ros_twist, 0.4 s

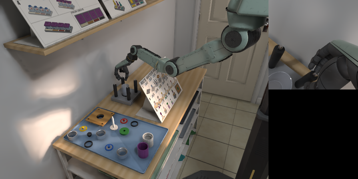R 843 -112 129, 0 0 -100, 98 20 0, 34, tips 19 30 149, 30 83 150, 8 83 150, -13 48 79. Base. Camera -70 902 877, 53 -66 -53, -80 -59 -6

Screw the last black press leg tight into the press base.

twist: {linear: {x: 0.000, y: 0.000, z: -0.004}, angular: {x: 0.00, y: 0.00, z: 0.45}}
gripper: {position: 0.019}
thumb: {thumb_x: 0.000, thumb_y: 0.012, thumb_z: 0.000}
index: {index_x: 0.000, index_y: -0.015, index_z: 0.000}
middle: {middle_x: 0.000, middle_y: -0.016, middle_z: 0.000}
ring: {ring_x: 0.000, ring_y: 0.000, ring_z: 0.000}
cmd_vel: {linear: {x: 0.000, y: 0.000}, angular: {z: 0.000}}
